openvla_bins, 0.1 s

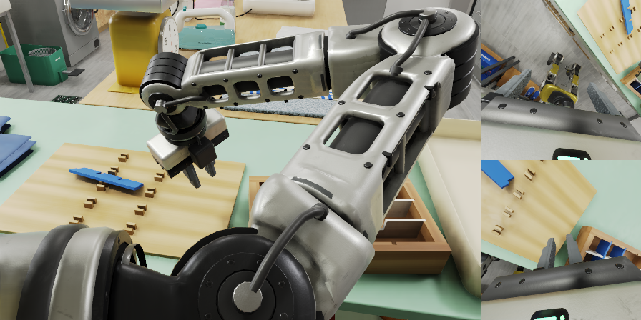R -64 24 652, 12 57 81, 76 -58 29, 22. L -413 -61 335, -1 81 58, 91 -23 33, 110. Camera 505, 1 -81 -58

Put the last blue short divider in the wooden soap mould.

111 127 131 132 123 115 51 128 128 128 128 128 128 255
